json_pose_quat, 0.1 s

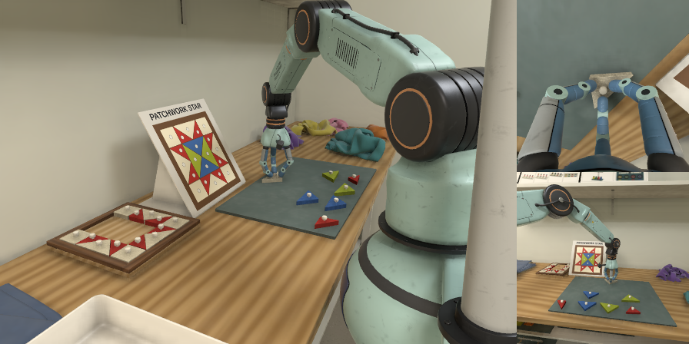R 440 -469 37, -1 0 -100, 100 5 -1, 23, tips 0 -19 147, 17 9 146, -17 10 146. Base. Camera -2 550 419, 42 -85 -33, -90 -45 1
{"arm": {"position": [0.440, -0.469, 0.037], "rotation": [0.003, -0.691, -0.723, 0.005], "gripper": 0.023, "thumb": [0.000, -0.019, 0.147], "index": [0.017, 0.009, 0.146], "middle": [-0.017, 0.010, 0.146]}, "base": [0.000, 0.000, 0.000]}

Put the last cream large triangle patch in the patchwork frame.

{"arm": {"position": [0.440, -0.469, 0.035], "middle": [-0.017, 0.010, 0.147]}}
